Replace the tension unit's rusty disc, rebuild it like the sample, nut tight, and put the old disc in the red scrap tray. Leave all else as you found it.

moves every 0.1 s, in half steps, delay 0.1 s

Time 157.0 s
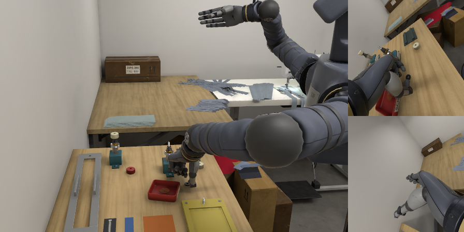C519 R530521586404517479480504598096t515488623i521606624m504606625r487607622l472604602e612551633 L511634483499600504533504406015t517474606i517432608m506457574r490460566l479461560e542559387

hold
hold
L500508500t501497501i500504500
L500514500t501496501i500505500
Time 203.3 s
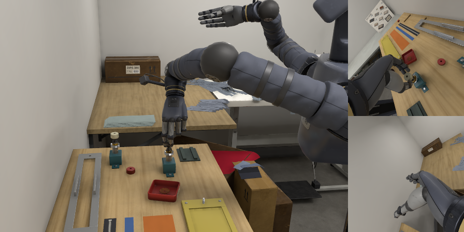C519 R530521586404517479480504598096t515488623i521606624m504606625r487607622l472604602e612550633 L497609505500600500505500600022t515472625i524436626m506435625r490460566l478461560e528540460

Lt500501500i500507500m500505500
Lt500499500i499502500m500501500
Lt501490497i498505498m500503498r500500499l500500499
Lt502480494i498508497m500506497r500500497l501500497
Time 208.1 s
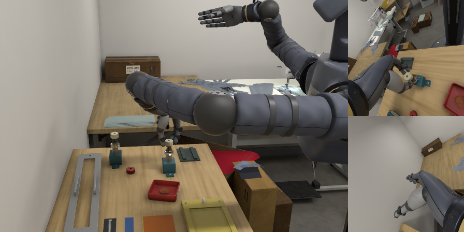C519 R529521586404517479480504598096t515488623i521606624m504606625r487607622l472604602e612550633 L497610505500600499446499416029t515476625i524431626m505432625r490458559l478460553e524559421

L503500499502398501500
L500498500502408501500m501499500r500501505l500500502e531442447
L500498500501420503500i500501500r500500502l500500502
L500498500499426502500r500500502e525420494
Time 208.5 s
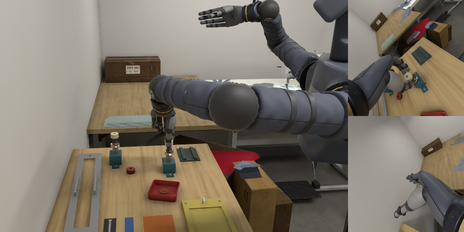C519 R530521586404517479480504598096t515488623i521606624m504606625r487607622l472604602e612550633 L497610505500600500514500401029t515475625i524431626m507431625r490460565l478460557e530547409

L502500501500434500500l500500502
L502500501501438498500l500500502
L500500500501440498500e514444526
L500500500500436500500e502480520
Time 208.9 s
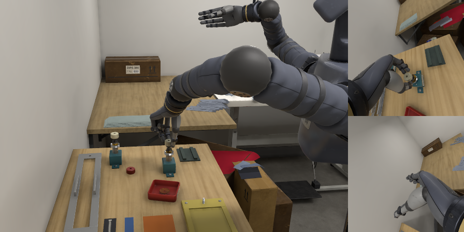C519 R530521586404517479480504598096t515488623i521606624m504606625r487607622l472604602e612550633 L497610505500600500558500419029t515475625i524432626m507431625r490460566l478461559e534532413

L500500500500430500500e486520510
L498500499500424500500e479528518
L498500499500412500500
L499500502500402500500
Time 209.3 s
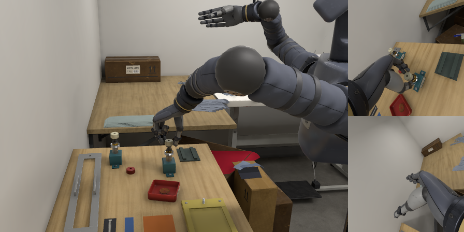C519 R529520585404517479480504598096t515488623i521606624m504606625r487607622l472604602e612550633 L497610504501600500594499465029t515475625i524432626m507431625r490460566l478461559e531535419

L501498504499396502500e486480595
L501498503498396499500
L500500500498396499500e493494599
L500502500498394499500
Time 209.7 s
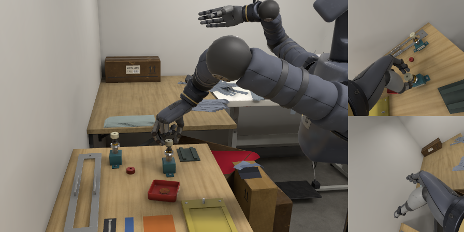C519 R530521586404517480480504598096t515488623i521606624m504606625r487607622l472604602e612550633 L497610505500600500591500542029t515475625i524432626m507431625r490460566l478461559e529533439

L500500500498394499500
L502500501501396498500e501514578
L502500501500396500500
L500500500500402500500
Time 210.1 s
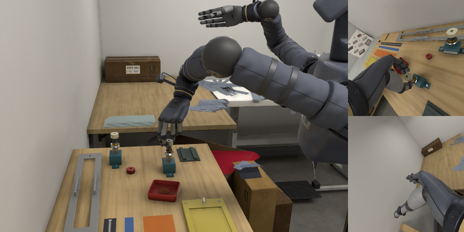C519 R530521586404517479480504598096t515488623i521606624m504606625r487607622l472604602e612550633 L497609505499600500533500594029t515475625i524432626m507431625r490460566l478461559e528537456

L500502500500438500500e498522531
L501500498500478500500
L501498498500496500500
hold
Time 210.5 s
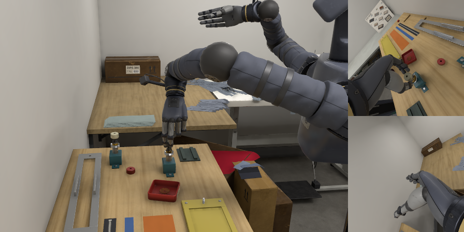C519 R530521586404517479480504598096t515488623i521606624m504606625r487607622l472604602e612550633 L497610505500600500505500600029t515475625i524432626m507431625r490460566l478461559e528540460

hold
Lt500496500i500505500m500503500
Lt500494500i500506500m500505500
Li500507500m500505500
Lt500499500i500507500m500505500
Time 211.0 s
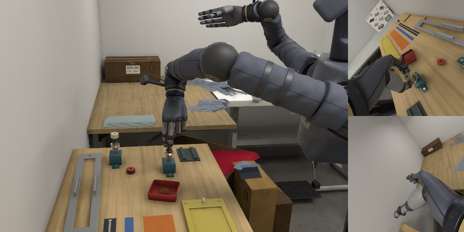C519 R529521586404517479480504598096t515488623i521606624m504606625r487607622l472604602e612550633 L497610505500600500505500600022t515472625i524436626m507435625r490460566l478461559e528540460

Lt500497499i499503499m500501500
Lt501488497i499506498m499504498r500500498l501500499
Lt502479493i498509496m499507496r500500497l501500497
Lt502477492i498511496m499509496
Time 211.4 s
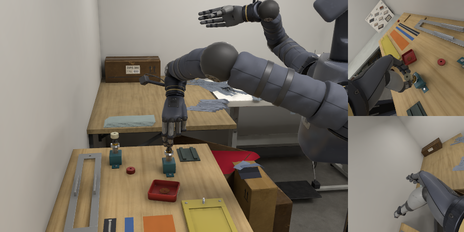C519 R529521586404517479480504598096t515488623i521606624m504606625r487607622l472604602e612550633 L497610505500600500505500600019t516471625i524438626m506437625r490459565l479461559e528540460

Li498512496r500500497l501500497
L501500498500502500500t501479493m500509497r500500497
L501500498500508500500r500500497l500500498
L501500498500522500500r500500497l500500498
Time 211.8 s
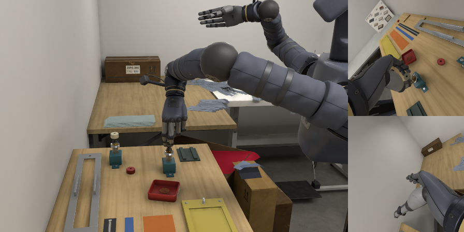C519 R530521586404517479480504598096t515488623i521606624m504606625r487607622l472604602e612550633 L497610505500600500507500600018t516470624i524438626m506437625r490460561l479461555e528539460

L501500498500540500500
L501500498500566500500r500499497l500499498
L501500498500590500500e506466451
L501500498500602500500
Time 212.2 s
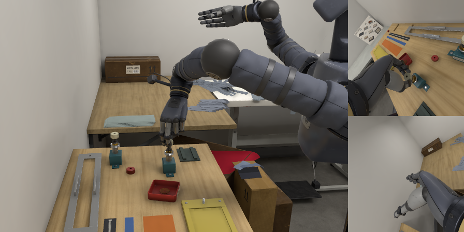C519 R530521586404517479480504598096t515488623i521606624m504606625r487607622l472604602e612550633 L497610505500600500545500589018t515470624i524438626m506437625r491459558l479460553e529534453

L501500498500604500500r499499499l500499499
L501500498501606498500e507484413
L501500498501606498500
L501500498500604500500r500499499l500499499e509504401
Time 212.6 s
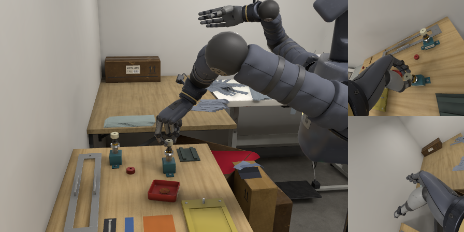C519 R530521586404517479480504598096t515488623i521606624m504606625r487607622l472604602e612550633 L497610505500600500596500529018t515470624i524438626m506437625r490458557l478459552e530531435

L501500498502604501500
L501500498502602501500e513520412
L501500498501598498500e517516427
L499500497501584498500e513512450
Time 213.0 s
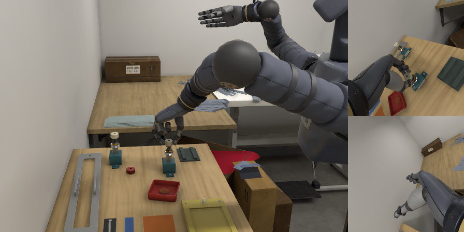C519 R529521586404517479480504598096t515488623i521606624m504606625r487607622l472604602e612550633 L497610505500600499588500453017t515470624i524438626m506437625r490458556l478458551e532534416

L498500499502570501500
L498500499502564501500
L498500499503562499500e496530480
L498500499501562498500
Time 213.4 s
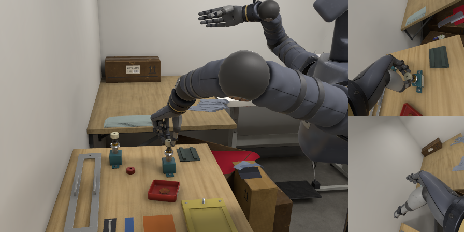C519 R530520586404517479480504598096t515488623i521606624m504606625r487607622l472604602e612550633 L497610505500600500551500414017t516470624i524438626m506437625r490458556l478458551e533539410

L498500499500564500500
L498500499500566500500
L498500499500576500500
L500500500500588500500e474554540
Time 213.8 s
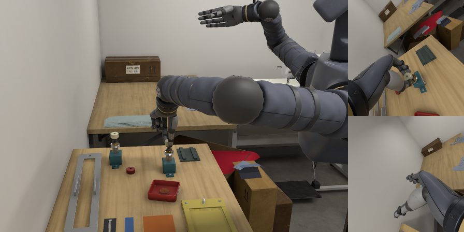C519 R530521586404517479480504598096t515488623i521606624m504606625r487607622l472604602e612550633 L497610504500600500504500400017t517470624i524438626m506437625r490458556l478458551e528553410

L500500500500596500500t497479493i497513495m500509496r500499500
L500500500500602500500t496480493e473530579
L500500500500606500500t496481494i498512496m500508497
L500500500499606502500t496479493i498513496e481508605
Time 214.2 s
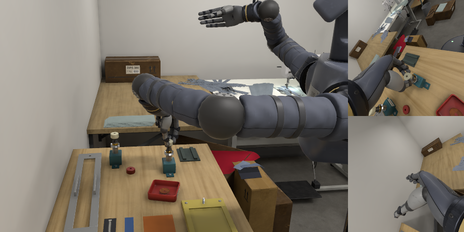C519 R529521586404517479480504598096t515488623i521606624m504606625r487607622l472604602e612550633 L497610504500600500436500423017t518470624i523437626m506438625r490457556l478458551e523561427

L500500500499606502500t495479493
L503500499499606502500
L503500499498574499500t493480493i499515495e501496577
L501500498498532499500
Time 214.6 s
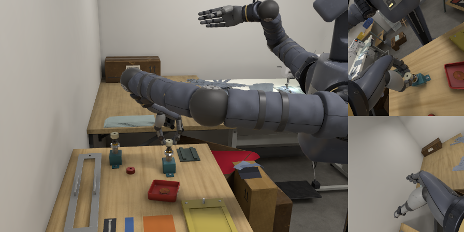C519 R529521586404517480480504598096t515488623i521606624m504606625r487607622l472604602e612550633 L497610505500600501401500489017t521470624i523437626m505440624r490457556l478458551e522561448

Lt490479492m501505497
hold
Lt495482495i497513496m501504498
Lt495492498i498506498m500502499
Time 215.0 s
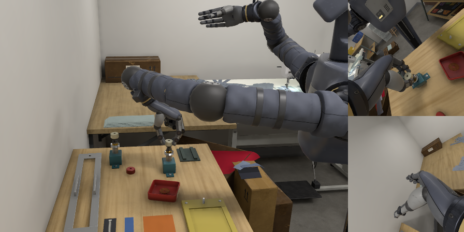C519 R529521586404517479480504598096t515488623i521606624m504606625r487607622l472604602e612550633 L497610505501600501400501496016t521470624i525437626m506439624r490457556l478458551e522561449

Lt500501500i500499500m499500500
Lt500502500i501498500m500498500
Lt499503500i500497500m500497500
Lt499504500i500496500m500496500
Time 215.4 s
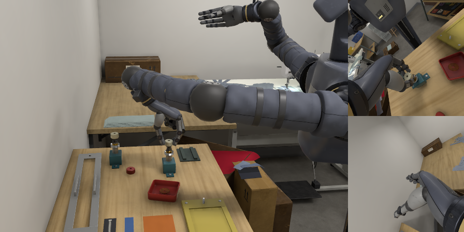C519 R530521586404517479480504598096t515488623i521606624m504606625r487607622l472604602e612550633 L497610505500600500400500496021t522472625i525435626m505437625r490457556l478458551e522561449

Lt497509500i500490500m500490501r500501502l500501501
Lt496516500i500484500m501482501r500502506l501502505
Lt496520500i499480499m501478500r500501504l500501503
Lt497515500m501484500r500503504l501502505
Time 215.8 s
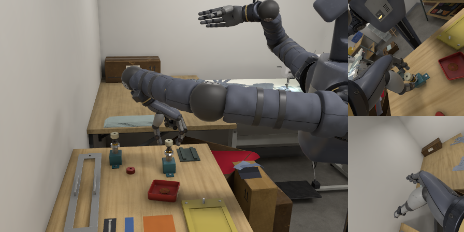C519 R530521586404517479480504598096t515488623i521606624m504606625r487607622l472604602e612550633 L497610505500600500400500497055t518488625i524418626m506419626r490458561l478460554e522561449

Lt498508500r500502504l500501504
hold
Lt499501500l500500502
Lr500500502
Ll501500501
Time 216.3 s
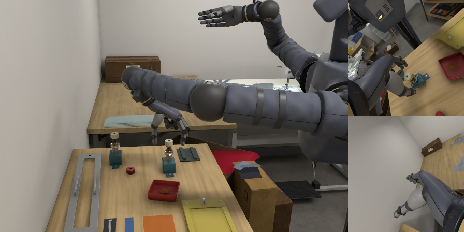C519 R530521586404517479480504598096t515488623i521606624m504606625r487607622l472604602e612550633 L497610505500600500400500497071t516496625i524411625m506411625r490461565l478461559e522561449

L501490498r500499501
L501476498
L501454498
L503436499499498502500
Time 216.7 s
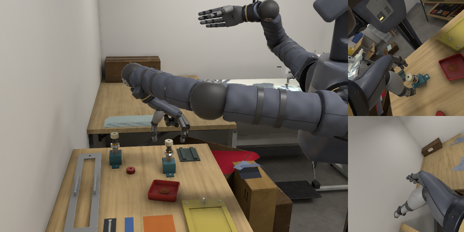C519 R529521586404517479480504598096t515488623i521606624m504606625r487607622l472604602e612550633 L497604504500600500400500497071t515496625i524411625m506411625r490460566l479461559e522558448

L510432489504490506500e504460463
L519436475511482510500
L525446464514476515500
L528458461516472516500
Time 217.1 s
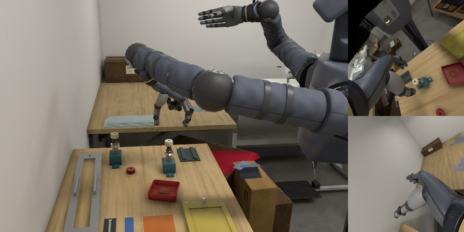C519 R530521586404517479480504598096t515488623i521606624m504606625r487607622l472604602e612550633 L500590500492599506402493484071t515496625i524411625m506411625r490460566l479461559e523550434

L529466464516472516500
L529468465516472516500
L527470469514476513500e531486416
L525474471513478511500
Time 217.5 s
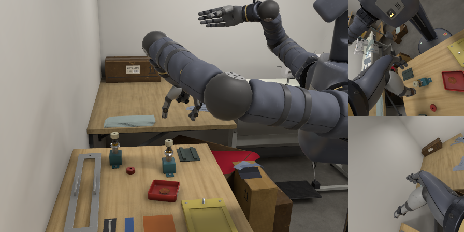C519 R530520586404517479480504598096t515488623i521606624m504606625r487607622l472604602e612550633 L506583493477596515409484463071t515496625i524411625m506411625r490460566l479461559e529547413

L519482477509482510500
L512488485506488506500
L504492493
L501496498502498501500
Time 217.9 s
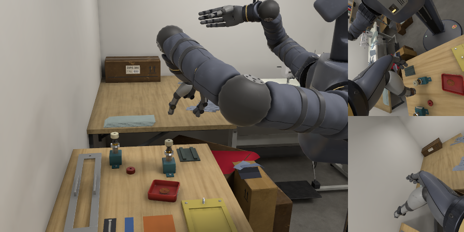C519 R530521586404517479480504598096t515488623i521606624m504606625r487607622l472604602e612550633 L509580489471594517414482453071t515496625i524411625m506411625r490460566l479461559e533547404

hold
hold
hold
hold
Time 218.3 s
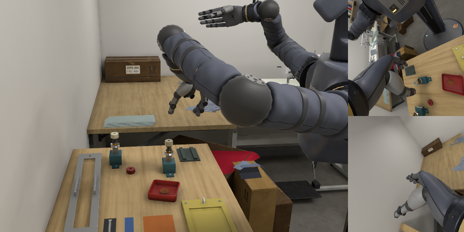C519 R530521586404517479480504598096t515488623i521606624m504606625r487607622l472604602e612550633 L509580489470594517414482452071t515496625i524411625m506411625r490460566l479461559e533547404

hold
hold
hold
hold
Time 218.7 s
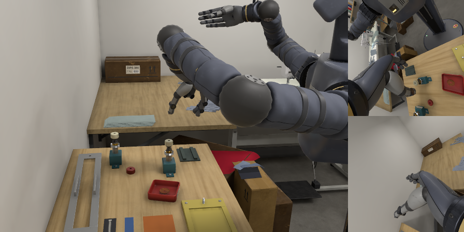C519 R530521586404517479480504598096t515488623i521606624m504606625r487607622l472604602e612550633 L509580489471594517414482453071t515496625i524411625m506411625r490460566l479461559e533547404

hold
hold
hold
hold
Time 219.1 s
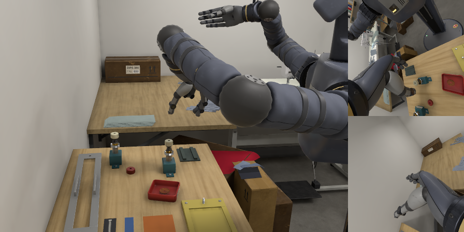C519 R530521586404517479480504598096t515488623i521606624m504606625r487607622l472604602e612550633 L509580489471594517414482453071t515496625i524411625m506411625r490460566l479461559e533547404

done
